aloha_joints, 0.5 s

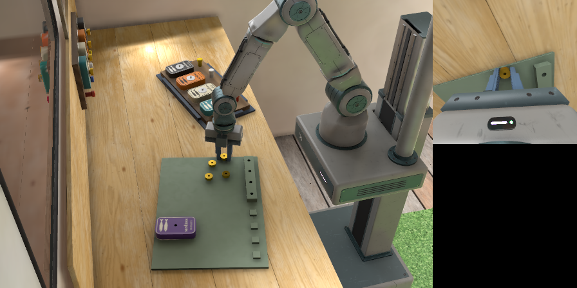R joints 0 26 -5 128 5 26 -73, 455 -28 21, 0 0 -100, -90 43 0, 23. Torso joints 489. Base. Camera 767 1180 1174, -17 -73 -66, -97 24 -1
[0.000, 0.448, -0.084, 2.242, 0.085, 0.446, -1.281, 0.21, 0.489, 0.000, 0.000, 0.000]

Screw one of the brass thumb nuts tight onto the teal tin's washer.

[0.005, 0.368, -0.088, 2.234, 0.070, 0.532, -1.285, 0.20, 0.489, 0.000, 0.000, 0.000]
